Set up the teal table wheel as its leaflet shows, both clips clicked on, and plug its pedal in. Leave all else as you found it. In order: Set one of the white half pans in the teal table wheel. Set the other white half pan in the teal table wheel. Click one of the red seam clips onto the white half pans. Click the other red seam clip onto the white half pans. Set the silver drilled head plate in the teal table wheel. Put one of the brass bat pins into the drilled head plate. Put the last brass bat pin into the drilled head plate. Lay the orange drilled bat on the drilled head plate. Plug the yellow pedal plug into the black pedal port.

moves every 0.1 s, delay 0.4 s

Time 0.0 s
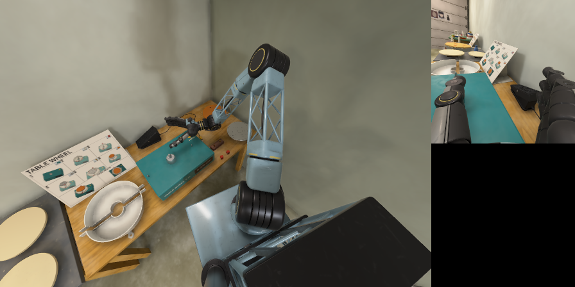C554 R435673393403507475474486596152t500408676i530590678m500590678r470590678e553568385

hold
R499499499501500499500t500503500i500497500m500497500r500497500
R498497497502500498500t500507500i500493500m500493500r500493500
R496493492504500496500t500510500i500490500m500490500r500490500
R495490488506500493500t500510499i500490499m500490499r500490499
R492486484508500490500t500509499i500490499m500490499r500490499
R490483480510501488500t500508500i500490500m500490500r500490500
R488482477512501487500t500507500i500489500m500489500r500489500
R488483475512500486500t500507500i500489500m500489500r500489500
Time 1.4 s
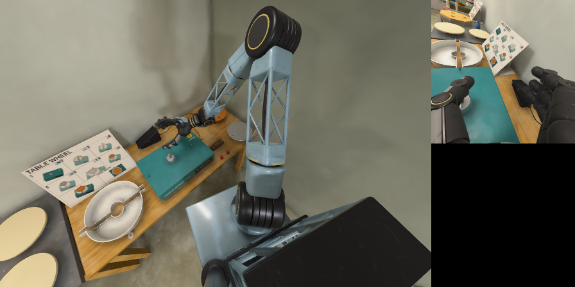C554 R428663379409538482469471591114t500427676i530565678m500565678r470565678e543540366

R486497465511497488500t500510500i500488500m500488500r500488500
R486498465511497488500t500511500i500489500m500489500r500489500
R486499465511497488500t500511500i500488500m500488500r500488500
R487500464511497488500t500510500i500488500m500488500r500488500
R487501465511497489500t500511500i500488500m500488500r500488500
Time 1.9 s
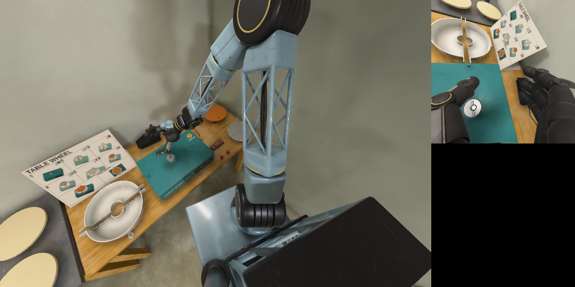C554 R421660362421561489458460582086t500438676i530547678m500547678r470547678e531522343

R489502469509497491500t500511500i500494500m500494500r500494500
R493504476506497493500t500512500i500495500m500495500r500495500e488496484
R495505482505498495500t500512500i500496500m500496500r500496500e488497487
R495505483504498496500t500512500
R495506483504498497500t500505500i500499500m500499500r500499500
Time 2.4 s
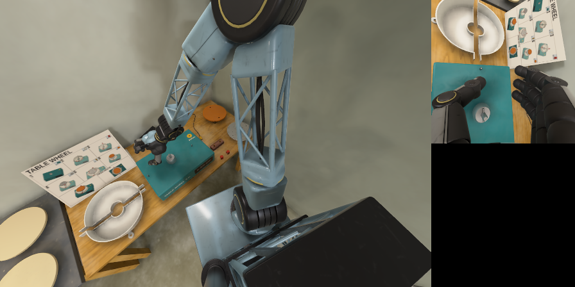C554 R413660344436577500445455571054t500453676i530530678m500530678r470530678e521512324

R496507486504498498500t500507498i500495499m500495499r500495499
R496508485503497498500t500501500i500499500m500499500r500499500
R496508484503497498500t500504500
R497508486503498498500t500503501
R498508486503498499500t500504499i500498499m500498499r500498499
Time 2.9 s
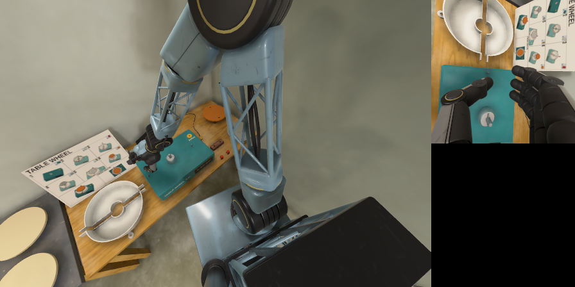C554 R411663334442582504439454565036t500467676i530526678m500526678r470526678e513510314

R498510486502497499500t500500501i500501500m500501500r500501500
R498510487502497499500t500501500
R497510487503498499500
R497510485503497499500
R497511483503497498500
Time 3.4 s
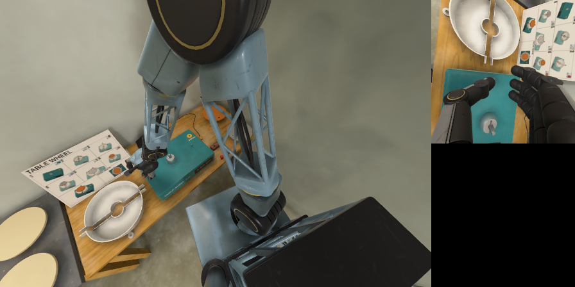C554 R409668326444583506435452559029t500472675i530524677m500524677r470524677e503510305

R497512484503497498500
R497513481503497499500
R497515480503496499500e479506483
R497515479504496499500e479507482
R496515479504496498500e479508480
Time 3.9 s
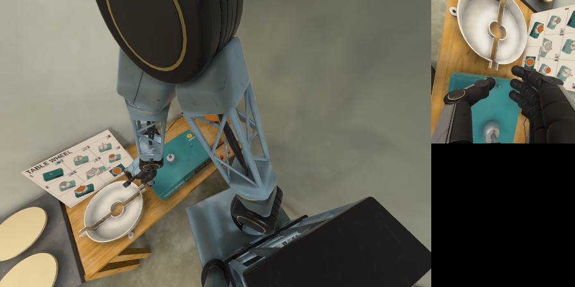C554 R407673318446584506431451553030t500472676i530525678m500525678r470525678e494512298

R496515479504496498500
R496514480503496499500
R497514481503496499500
R497514482503497499500
R496514481503497499500
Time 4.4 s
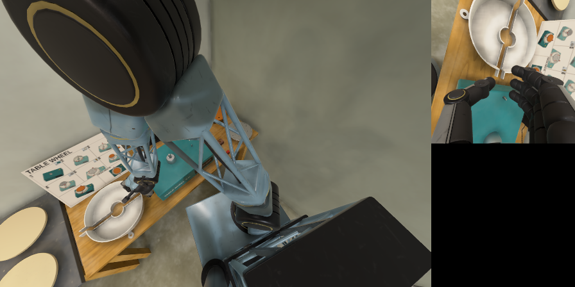C554 R405682307448585508426450545030t500472676i530525678m500525678r470525678e483515288

R496514480504496499500
R497514479504496498500
R497516478504496498500
R496518477504496499500
R495519475504495499500e485521449
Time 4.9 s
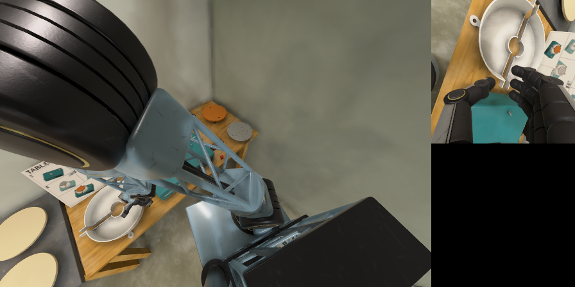C554 R403689297449585509422449537030t500472676i530525678m500525678r470525678e472520274

R495517476504495498500e490520453
R496514480504496499500e494517461
R498510486503497499500e496513472
R500506491e498509480
R500502496e499505487
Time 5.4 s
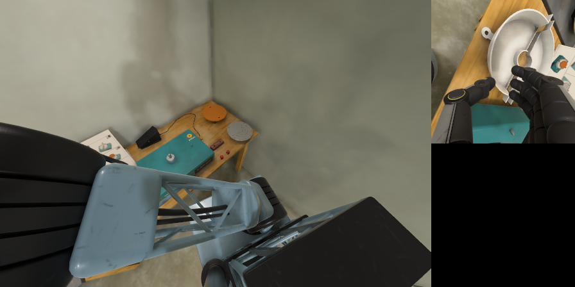C554 R401699284451586511418450526030t500472676i530525678m500525678r470525678e464530251

R500501499e500504491
Re500502495
hold
hold
hold
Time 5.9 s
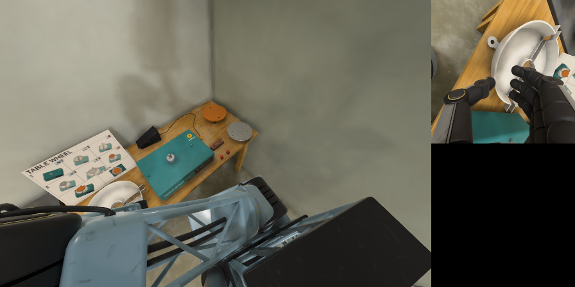C554 R400703279452587512416450522030t500472676i530525678m500525678r470525678e462536237

R500502502499500501500
R500505503498500501500e493505503
R501510504496499501500e487510506
R501515505494499502500t500501500i500499500m500499500r500499500e481513511
R501519506494500502500t500505500i500497500m500497500r500497500e478517512
R500520504496500501500t500505499i500498500m500498500r500498500e479518508
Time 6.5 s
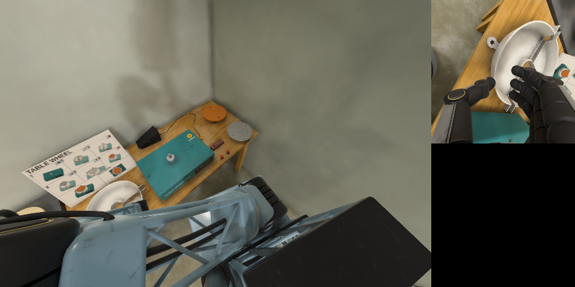C554 R400703279451586512416450522030t500472676i530525678m500525678r470525678e461537236

R501519501t500501500i500500501m500500501r500500501e482518501
R501517501499500500500t500502500i500497500m500497500r500497500e485518497
R500513500t500504500i500495500m500495500r500495500
R500508500
R500504500t500504500i500495500m500495500r500495500
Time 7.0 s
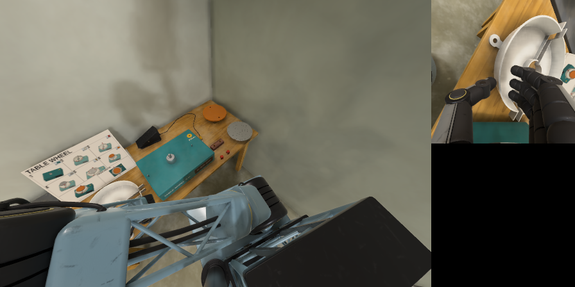C554 R400711281449586504417450525025t500475676i530523678m500523678r470523678e452544240

R501501500t500504500i500495500m500495500r500495500
Ri500495500m500495500r500495500
Rt500504501i500495500m500495500r500499500
Rt500504501i500495500m500495500r500501500
Rt500504500i500495500m500495500
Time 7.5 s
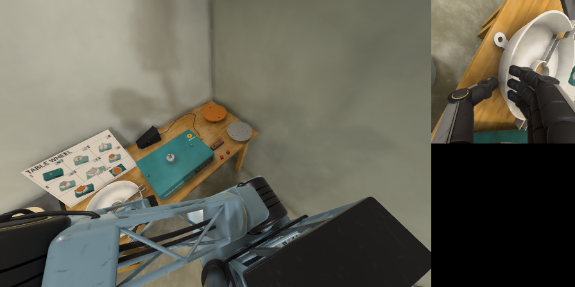C554 R400718281449586503417450526017t500479675i530519678m500519678r470519678e446550238

Rt500505500i500500499m500495500
R500499500t500506500i500501500m500495500
R500497500t500507497i500495498m500497498r500496498
R500491500t500515492i500489496m500493496r500491497
R500484500t500522487i500485494m500488493r500487495
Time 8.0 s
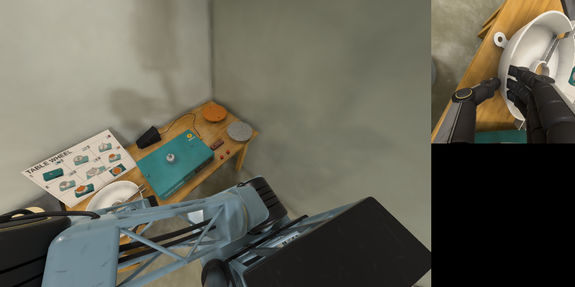C554 R400717281449586503417450526004t500484676i530513679m500511678r470517678e447550238

R500477500
R500472500t500521489m500488495r500489496
R500469500i500486495e525471514
R500470500e525472515
R500474501e522477512
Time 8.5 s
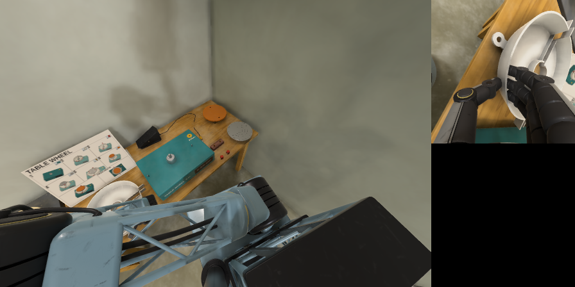C554 R400714281449586504417450526000t500487675i530512678m500509678r470515677e449547239

R500480500e518483509
R500486500e512489506
R500491500e507494504
R500496500500500501500e503498502
Re501500500
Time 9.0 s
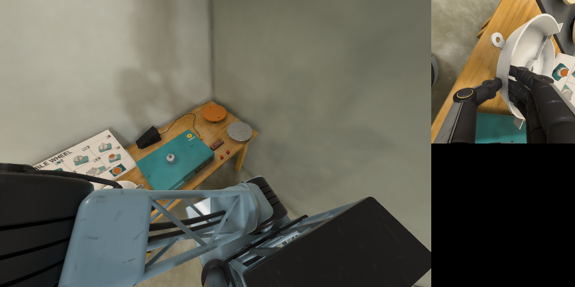C554 R400699281449586504417450526000t500487675i530512679m500510678r470515677e462532245

Rt500520490i500485493
hold
hold
R502496503500498501500
R504492508500497501500
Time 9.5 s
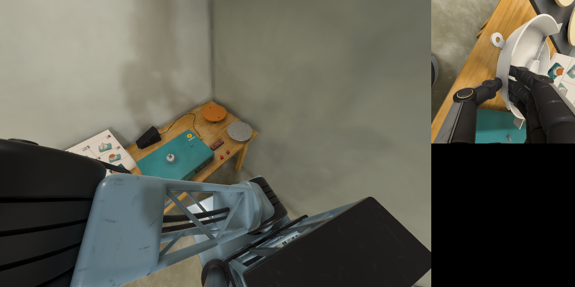C554 R400695281449586504417450526000t500487675i530512679m500510678r470515677e466529248

R506487516499494500500
R508483523499492499500
R509480527499491499500e518482537
R510479527500490498500e520483534
R510479526500490498500e521484535
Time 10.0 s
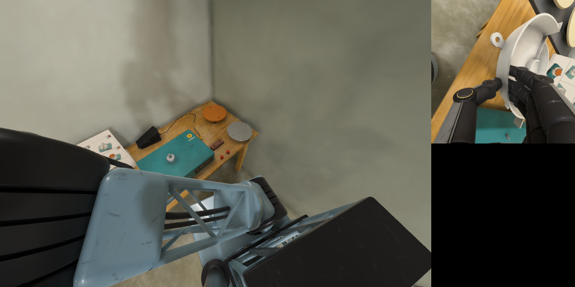C554 R401694282449586503417450523000t500487675i530512678m500510678r470515677e467527250

R510479527499490498500e522485535
R509479527499490499500
R509479526500490499500
R509479526500490498500e520491522
R509480527499491498500
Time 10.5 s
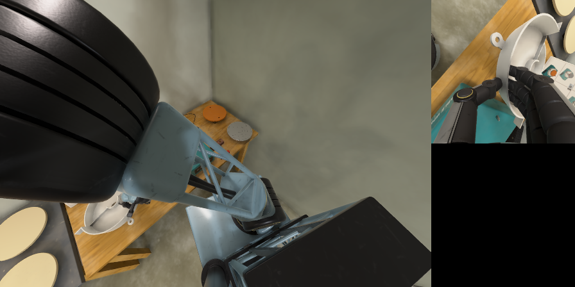C554 R405684295452588494412453509000t500487675i530512678m500510678r470515677e476518269

R509479529499490499500
R511477532500488498500
R514475537500486498500
R516478542499486498500
R516482544498485499500
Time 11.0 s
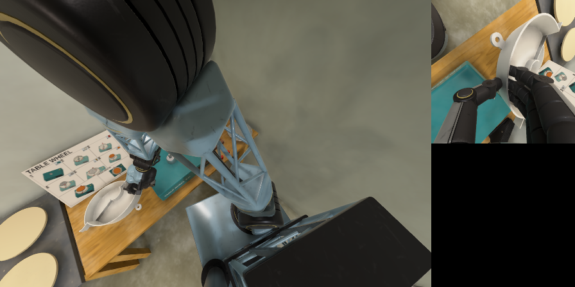C554 R410673310457589485411456493000t500487675i530512678m500510678r470515677e487513281

R515487545497485500500
R516492546497485501500e482511523
R517496547497485501500
R517499548497485502500
R517500549496485502500
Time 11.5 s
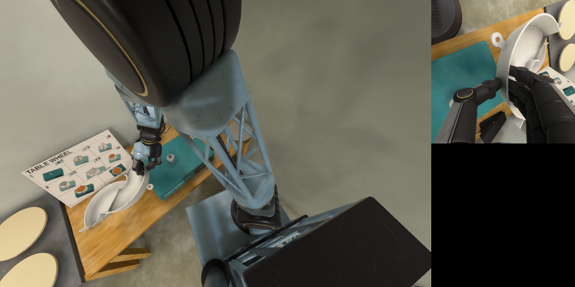C554 R419661330465590475414459471000t500487675i530512678m500510678r470515677e491512289

R517500549496486502500
R517500548497486502500e483522537
R518500548497485502500
R518500548496485502500
R517502547496486502500
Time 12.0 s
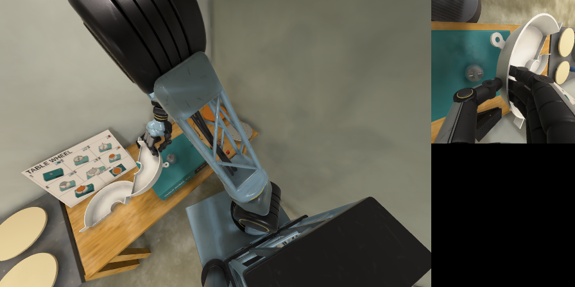C554 R428659355472588461426455450000t500487675i530512678m500510678r470515677e481519304

R516505544496486502500e490528539
R514509539496486502500t500519491i500485493m500487494e489530537
R511517532496486503500
R509525525496487503500
R506531517496488503500
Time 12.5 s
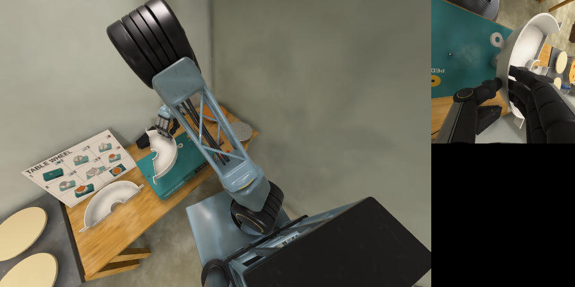C554 R438659381482585450444449435000t500487675i530512678m500510678r470515677e474532326

R503533510496490503500
R501531504497492503500e491526518
R501525501498494502500
R499517499498496501500
R500510500499498501500
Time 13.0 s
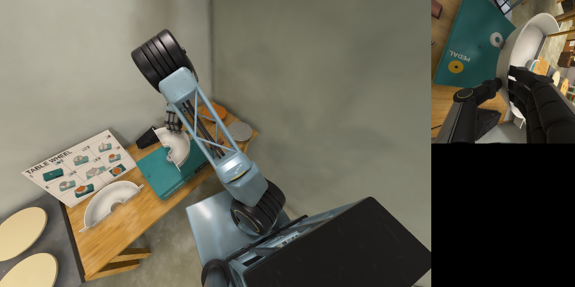C554 R444670397492580441465442426000t500487675i530511678m500509678r470515677e470548345

R501504500499499501500
hold
R500499500
hold
hold
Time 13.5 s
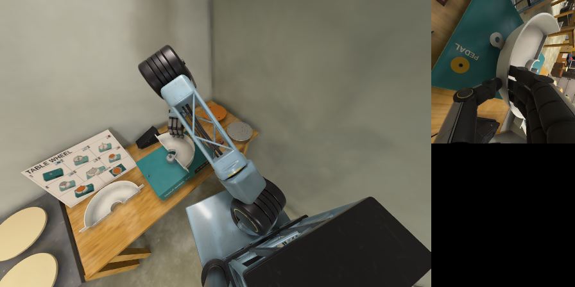C554 R444682398496578437474438425000t500487675i530511678m500509678r470515677e467558352

R500499500499500499500
hold
hold
R501500500
R500502499500500500500
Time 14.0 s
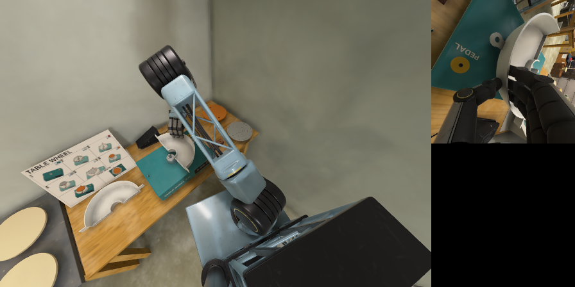C554 R444682398496578437475438426000t500487675i530511678m500509678r470515677e467558352

R498504498
R497506496501500500500
R497508496501501500500
R497509496
R498509498
